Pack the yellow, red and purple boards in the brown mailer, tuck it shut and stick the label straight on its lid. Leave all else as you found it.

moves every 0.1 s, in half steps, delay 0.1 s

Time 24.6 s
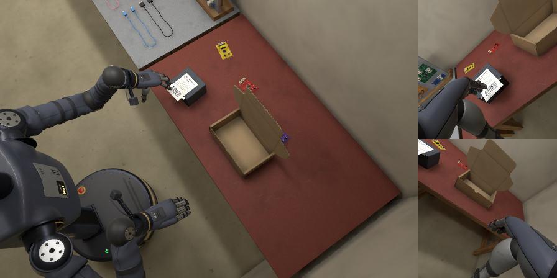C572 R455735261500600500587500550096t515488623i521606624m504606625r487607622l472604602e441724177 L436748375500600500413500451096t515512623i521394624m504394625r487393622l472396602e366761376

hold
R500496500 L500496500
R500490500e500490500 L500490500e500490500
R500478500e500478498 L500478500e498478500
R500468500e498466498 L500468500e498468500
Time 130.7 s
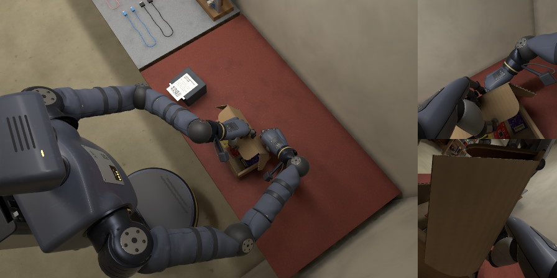C572 R543766332493593536446466577000t515538624i516556625m507544574r490540566l479540559e513719240 L520736320526596489416517449030t516482624i515417625m506456570r490460564l479461558e430724361

Lm500500497
Lm500500497r500500497l501499498
Lm500500497r500500497l500500498
hold
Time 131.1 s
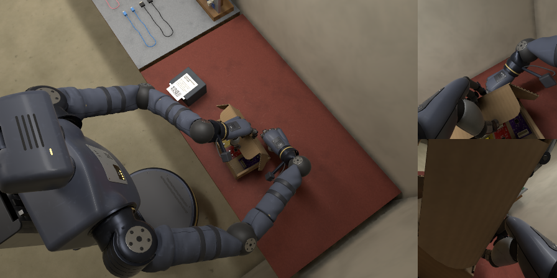C572 R544767332493593536446466577000t515538624i516556625m507544574r490540566l479540559e513720240 L521735320525596489416516449031t515484625i516421625m506455566r490460561l479461555e431724360

Lm500500497r500499497l500500498
L502506502
hold
L500504500i501516498r500499499l500499499
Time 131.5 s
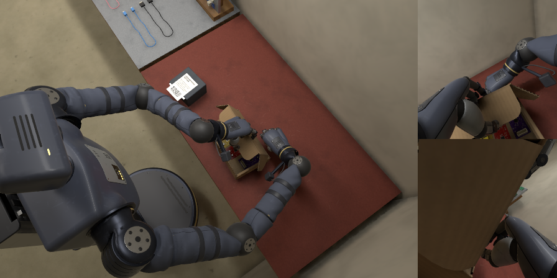C572 R544767332493593536446466577000t515538624i516556625m507544574r490540566l479540559e513719239 L521735320524596488416515449032t515485625i516422625m506454564r490459558l479461552e431724360

L500502500
L500500500t501480496r500499499l500499499
R510488492 L500486500t501485498i501512499l500499499
R528470479 L500462500t501486498i501511499r499499499e515478505
R539458465507500494500 L498432500t501487498i501511499m500500499r499499499l500499500
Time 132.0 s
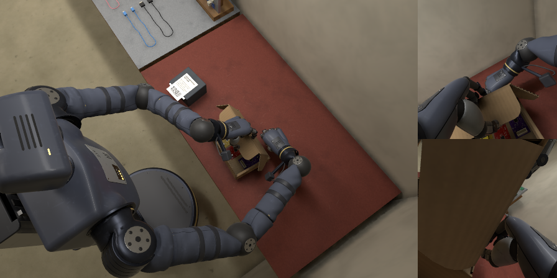C572 R545767331493593536446466577000t515538624i516556625m507544574r490540566l479540559e514719239 L521734320524596488415514448031t515485625i516421625m506455563r490458557l478459551e431724360

R536460457519502486500t500498500i500502500 L497406503502502500500t501488498i500509499l500499500
R529468453526502478500 L482408518506510499500t500489498r500499499
R525472454527504476500 L458422542510522500500e486454569
R522476458529504475500 L441442560514532499500t501487498i501512499e461452594
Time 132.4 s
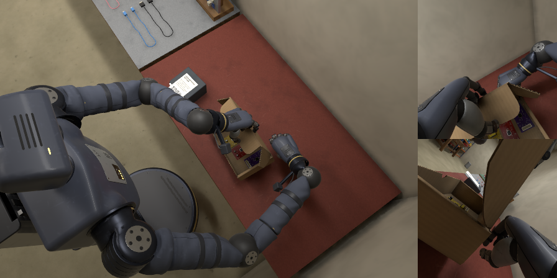C572 R553758324502589546443463574000t515536624i516557625m507544574r490540566l479540559e514718230 L520718321524596488414515451032t515484624i515420625m506455562r490457556l478458551e436717363

R522480460529504475500t500498500i500502500 L438456565516534499500t500506501i500495501m500501509r500502507l501502506e448464589
R524482458527504476500 L441466560516534499500i499493501e442480572
R525484456527504476500 L446468553514534497500e438484563
R527486455529506473500 L451472550515534495500m500500505
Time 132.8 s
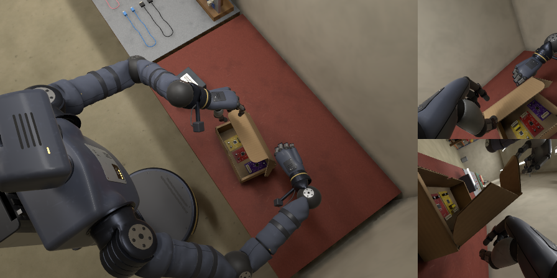C572 R559753315519575563438459567002t515535624i516559625m507544574r490540566l479540559e509721218 L507707334523597494406521475024t515479624i515425625m506456569r490459561l479460555e426709380

R527488455529506473500t500498500i499502500 L453476549515534495500t499500500i500501500r500500502l500500502
R527490453527506474500t500497500i499503500 L453480547515534495500t500499500r500500502
R527492453525506474500t500498500i499502500 L456484544515534493500r500500502
R524494450525508472500t500497500i499504500 L461488539516534490500i500501500r500500502l500500501
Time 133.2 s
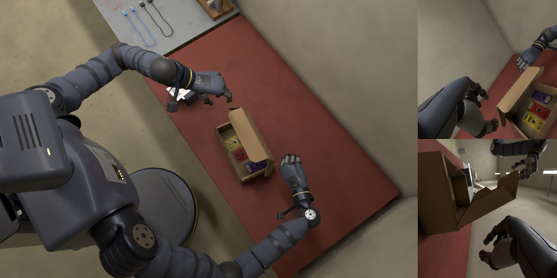C572 R565749306535556576433458561005t515533624i516561625m507544575r490540566l479540559e503726211 L497702345526597499403526502026t515482624i515424625m506456574r490459564l478460558e412706392

R523496448525508472500t500499500i500502500e473518481 L465492536516532488500
R518498443522508471500t500495500i500505500e473516481 L468498534516532488500r500501501
R513500440520508469500t500496500e468520485 L470502533516532488500l501501501
R506502445514508472500e467522491 L477504527514526489500
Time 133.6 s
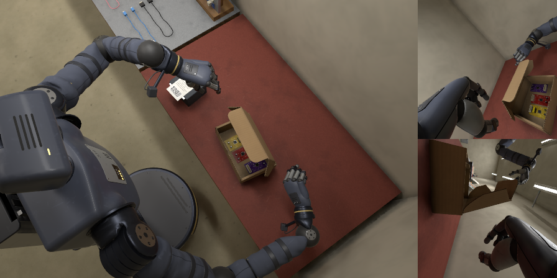C572 R570747294548533581428462558009t515530624i515564625m507544575r490540566l479540559e498730207 L490700353534594503409532528025t515481624i515425625m506456574r490459566l478460559e397705398

R499500459508506482500e472520494 L483504518510520492500i500501500
R482498465503504485500 L487506515510518492500t500497500i500503500
R465498461496504482500t500499500i499501500 L485510518512522489500t501491499i501509499m500500498r500499498l500500498
R437490465488502482500t500495500i499505500e440506441 L483516518513524487500t500497500i500504500m500501500r500499500l500500499
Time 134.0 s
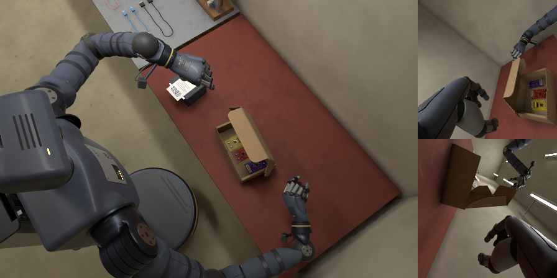C572 R570747285556519581425470559013t515527624i515567625m507544575r490540566l479540559e491734204 L486701358542591505418535546025t515481624i515426625m506456574r490460566l479461560e387705400

R409482477479498486500 L482518518517526484500t500501500i500499500m500500501l500500501
R393476499474496491500t500497500 L483522518519528484500r500500501l500500501
R391472518471494498500 L489528515519528484500
R394472531472492502500e487448431 L492532512521528483500
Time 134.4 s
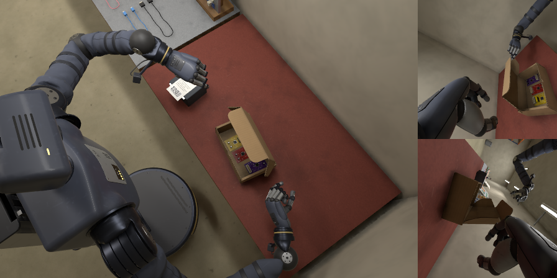C572 R553744280558524578423486562020t515522624i515571625m507544575r490540566l479540559e478732189 L483704361553585507433537565021t515478624i515428625m506456574r490459566l479461560e376705400

R398472539472492504500 L496536509520526481500t500499500
R409474541476492503500 L497538507520526481500t500497500i500503500m500500499
R424476535480492504500 L498540502522524481500t500492499i500508499m500500497r500500498l500500498
R452484523488494503500 L502544500524524480500t500497500i500503500m500500499r500501500l501500500
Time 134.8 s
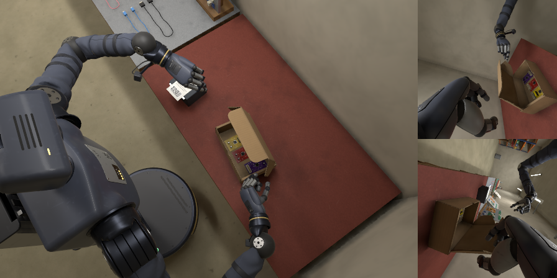C572 R532739287554541574420498560020t515522624i515571625m507544575r490540566l479540559e478721177 L483711363565576507452533581021t515478624i515428625m506456574r490459566l479461560e370708399

R482494510494498501500 L503548495524524480500t500502500i500498500m500500501
R497500503 L506550489524522480500r500500501l500500501
L507552486525522482500
L508556482527520482500
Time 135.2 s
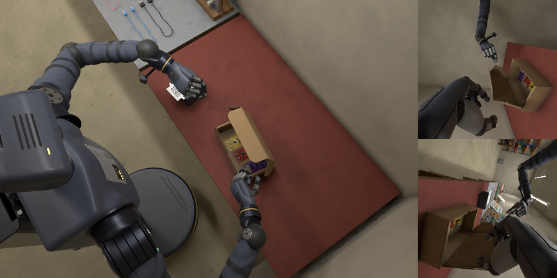C572 R525737290552546572419500559020t515522624i515571625m507544575r490540566l479540559e481716175 L484721363576564508471524593019t515477624i516429625m506456574r490460566l479461559e367713396

L512558479526520480500
L513558475526518480500
L513554475525516482500
L508540482518510490500
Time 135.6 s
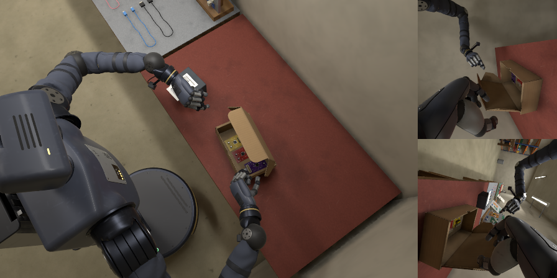C572 R525737290552546572419500558020t515522624i515571625m507544575r490540566l479540559e481716175 L486732358586551507487508599020t515478624i516428625m506456574r490460566l478461560e368720391

L502516491509504496500
L500504498
hold
hold
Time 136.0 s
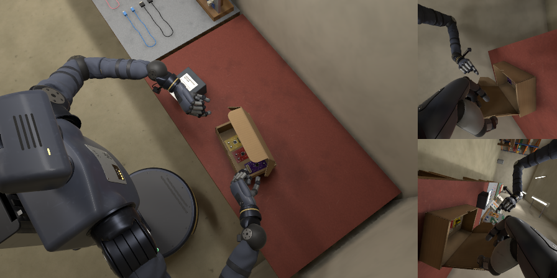C572 R525737290552546572419500558020t515522624i515571625m507544575r490540566l479540559e481716175 L488737356588546507492500600020t515478624i516428625m506456574r490460566l478461560e368722390

R505498493500504500500 L518500498500504500500
R510496481500508500500e489488486 L544500496500510498500
R518500480500512500500e489490486 L560502495500512498500
R529508492502512500500e498498498 L561502497500512500500
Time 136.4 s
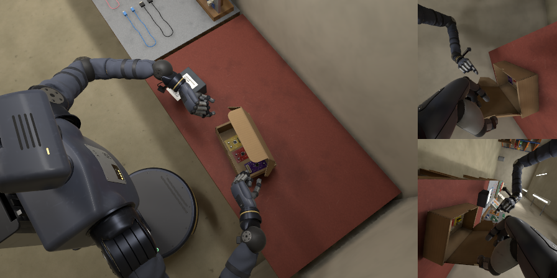C572 R527736287555546570421500561020t515522624i515571625m507544575r490540566l479540559e480715174 L494737355589545503497501600020t515478624i516428625m506456574r490460566l478461560e373724389

R530514508500510500500e510508510 L551506497500508500500
R527514519t500502500e518512518 L539512500
R522516524t501503500i501498500e519516522 L533518499t500497500i500502500
R519516522t501509499i501492499m500500498r500500498l500500499e518516525 L531516499500500500500t501490498i501510498m500500498r500500498l501500498
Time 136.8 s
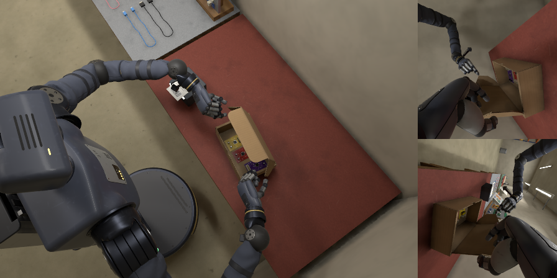C572 R533739289559546567425500566019t515523624i515571625m507544575r490540566l479540559e481716176 L504739354589545498501501600020t515478624i516428625m506456574r490460566l478461560e385726387

R519518520t500504500i500496500m499500500r500501500l500499500e515516523 L527516500t500496500i500504500m500501500r499500500l501500500
R516516517t500499500i500497500r500500501e511516520 L523516501t499498501i499503501r500500501
R508512510i500498501m500500501r500500501l500500501e505510513 L515512501t499500501i499501501m500500501r500500501l500500501
R500506502e500504502 L502506500t500498500i500504500
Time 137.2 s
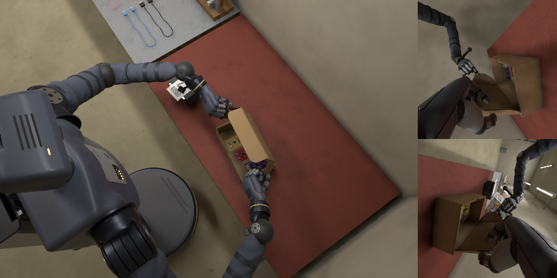C572 R537743293559546567425500566013t515527624i515567625m506544574r490540566l479539559e485720181 L509743354589545498502501600012t515473624i515433626m506457574r490460566l479461559e391727385

Ri500496500e500500498 Lt500496500i500506500
R500498498i500495500 L498498502500498502500t500496500i500505500
R503498497500502502500i500495500 Lt500496500i500505500
R506500499498502502500i500495500 L501500504500498502500t500496500i501506500
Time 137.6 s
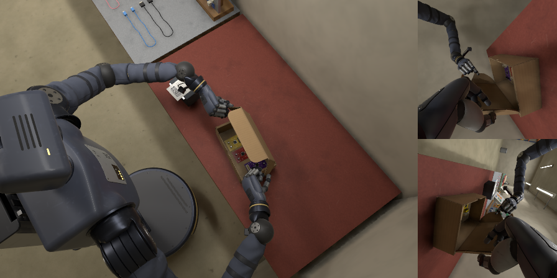C572 R537743293559546567425500566013t515525624i516562626m506544574r490540566l479539560e485720181 L509743355589546499501501600005t515469624i515440626m507456574r490460566l479461560e391727385

Ri501494500 L501500504500498502500t500496500i501506500
R502498500498502500500i501495500 Lt500496500i501506500
Ri501494500 L500498502500498502500t500496500i501506499
R500498500498502502500i500494499 Lt500496500
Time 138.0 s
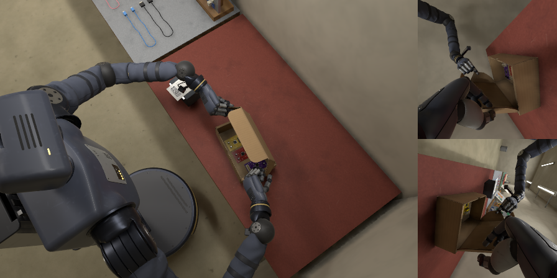C572 R537743293559547565426500567010t515525624i516556626m506544574r490540566l479539560e486719181 L510743355588547500500500600000t515464624i516446626m507456574r490460566l479461560e391727385

R498498502497506503500t501507499i501494498m500500499r500500499l500500499 L502498498499494504500t500499499i500502499
R493500506497514503500t501518496i502485494m500500497r500500497l500500497 L500500492499486506500t501488495i502513495m500500498r500500498l500500499
R490498512497522503500t500505500i500500501m499500500r500500501l501500500 L503498485499480506500t503477490i505524489m500500497r500500497l501500497
R487496517497524505500t499499501m500500501r500500501 L504496481499476504500t504470486i506529484m500500497r500500497
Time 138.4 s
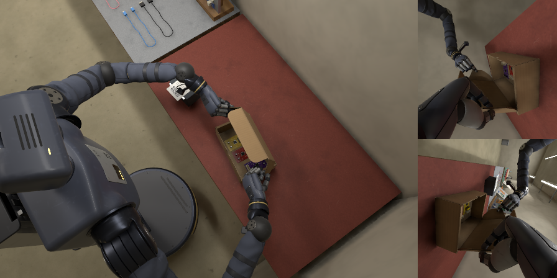C572 R537743294563550560431500572000t515533623i517547624m506544572r490540564l478539558e487717180 L510743354586550506493500600000t515463624i517449625m507456573r490460565l479461559e391726386

R486494521498526502500t501509498i502492496m500499500r500501500l501500500 L507494476500472502500m500500497r500500497l501499497
R485498524500528502500t502521492i504480489m500500497r500500497l500500497 L508496472500470500500m500500497r500500497l501500497
R483498524502530500500t503527489i504479486m500500497r500500497 L508498470500470498500i505526485m500500497r500500497l500500498
R483502524502532498500t503523491i503484490m500500497r500500497 L506500470502470498500m500500497r500500497l500500498
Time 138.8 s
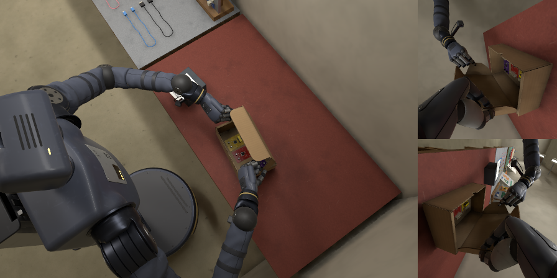C572 R535743298572551546446500584000t515533624i518545623m506543572r490540564l479539557e485721182 L511743350582552523472500596000t516462624i517451625m507456569r490460561l479461555e392728384

R482506522503530493500t503524490i504481488m500500497r500500497l501501498 L504506471503472493500
R480510519504526491500t503525490i505479487m500500497l501501498 L500512471504474489500m500500497r500499497l500499498
R478518511505520487500m500500497r500500497l501501498 L494518475507480486500
R477524505506514480500m500500497l500500498 L489526478511486483500m500500497l500499498
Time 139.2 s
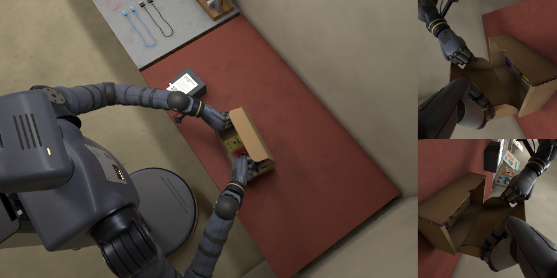C572 R531744301583546532464499593000t516534623i518546623m506544568r490540561l479540555e471739195 L512744345579546540454501589000t516462624i517451625m507456566r490460558l479460553e392739371

R478530501507508476500m500500497r500501497l500500498 L486532483512492481500
R479534496507502476500 L483536487512498481500m500499498r500499499l500499499
R482536494505500478500t502525490m500501498r500501498l500501498 L483538489510500481500
R484536493506500480500 L486538491511500483500
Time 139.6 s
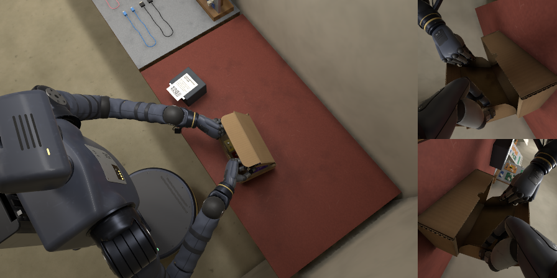C572 R527749301591530530469500595000t516534623i518546623m506544565r490541558l479540553e455744197 L509749343582531547450501587000t517462624i517451625m507456563r490459557l478459551e384746361

R487534495505498485500 L488536492509500486500r499499499
R490530494504496489500t501523490i505479487m500501499r500501499 L489532494506502490500t501472487i505525486
R494522493500494492500t500512496i502489495 L492524500505506495500t500486495i502513495
R499514488499492496500t500499500i500501500m500499500r500500501 L491516506502510500500t500501500i501500500r501501500
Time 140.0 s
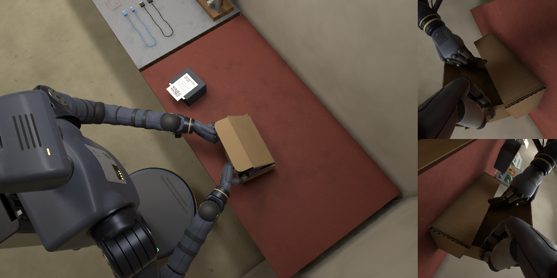C572 R525755300593520532468499595000t516534623i518546623m506545563r490542556l479541551e448744195 L507754342585519548451501587000t517462624i517450625m507455563r490458556l478459551e377748356

R502506489500492500500t500498500i500501500m500499501r500499501 L493510508500508502500t500502500i500499500
Rt500497500i499502500 Lt500503500i500498500
Rt500497500i499504500 L500502502t501502500i500496500
Rt500494500i498513501m500500502r500500502l500499502 Lt500507500i498489500m500501503r500500503l500501502
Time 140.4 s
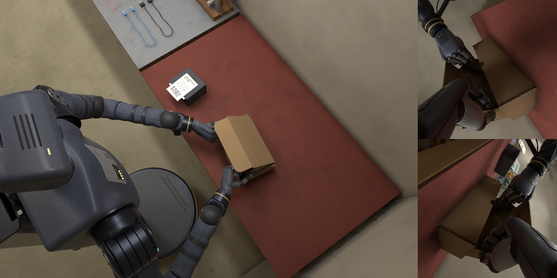C572 R525756298591519536464499593001t516530623i517548623m506544564r491541557l479541551e451741190 L506756342587519545454500589000t516466624i517449625m507455563r491459556l478459551e376746361

Rt500496501i498514502m500498504l500499503 Li498488500m500500504r500501504l500501503
Rt500499501i499512502m500499507r500499506 Lt499504500i498490500m500503506r499501507l501503504
Rt499502501i499507501l500499505 Lm500501507l501501505
Rm500501504r499500503 Lm500500504r500501503
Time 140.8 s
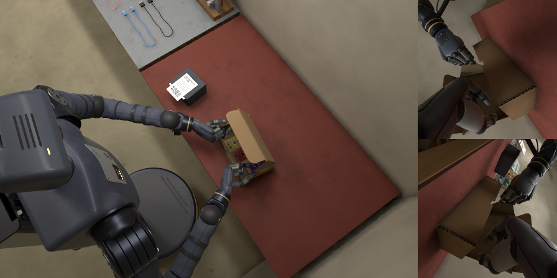C572 R525756298592519536464499593011t516527624i516563625m506543570r491540561l478540554e451741190 L506756343587519545454500589010t516472624i515436625m507457568r490460562l479461555e376746361

Rt500502500m500500502r499500502l501499504 Li500499500m500499504r500500502l500500503
R497488497497498505500t500497500i500505500m500500502r500500502 L492488502499504504500t499504500i500496500r500500502
R492470490496496509500t500496500m500500502r500500502 L482470502496508509500l500500502
R493456485495496513500l500500501 L480458504493512514500m499500502
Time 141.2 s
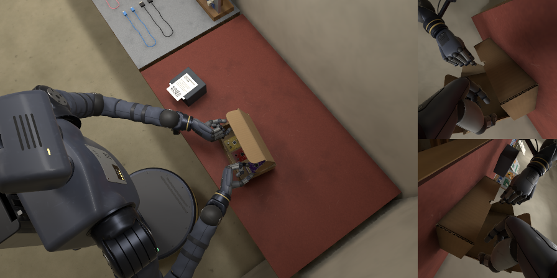C572 R525754298591521536463500593013t515527625i515567625m506543573r490540565l479539559e452740190 L505754343588521543456500590013t515474624i515433625m507457573r490460565l479461559e376745363

R501452485491496516500r500500501 L485454507492514518500t500501500
R510454490491494516500 L495454513492516520500
R517460492493494516500 L501460516492514520500
R522476497493496516500e554476494 L512476516493510516500
